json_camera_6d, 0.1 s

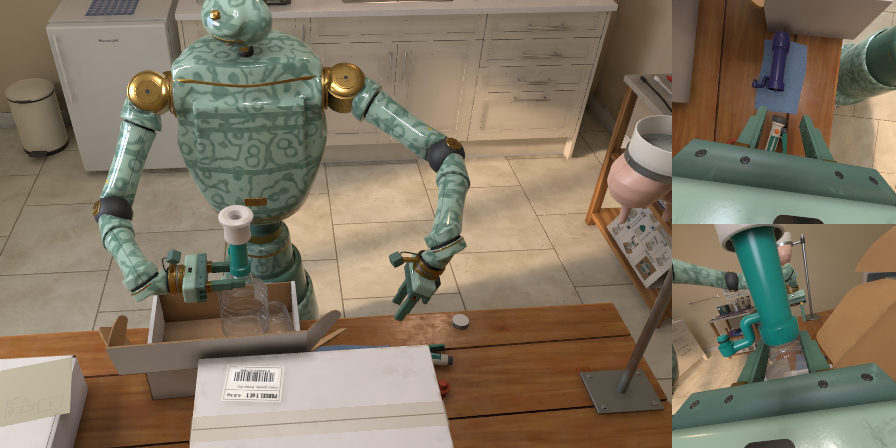R -213 113 1457, 99 -6 10, 12 62 -78, 43. L 147 194 1524, -43 74 51, 0 -56 83, 47. Base. Camera 1285, 1 -78 -63
{"right": {"position": [-0.213, 0.113, 1.457], "rotation": [0.010, -0.781, -0.624, 0.115, 0.621, -0.775], "gripper": 0.043}, "left": {"position": [0.147, 0.194, 1.524], "rotation": [-0.903, -0.357, -0.241, 0.003, -0.565, 0.825], "gripper": 0.047}, "base": [0.000, 0.000, 0.000]}

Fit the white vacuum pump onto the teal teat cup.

{"right": {"position": [-0.214, 0.113, 1.457], "rotation": [0.008, -0.781, -0.625, 0.115, 0.621, -0.775], "gripper": 0.030}, "left": {"position": [0.188, 0.222, 1.546], "rotation": [-0.960, -0.237, -0.151, 0.007, -0.559, 0.829], "gripper": 0.043}, "base": [0.000, 0.000, 0.000]}
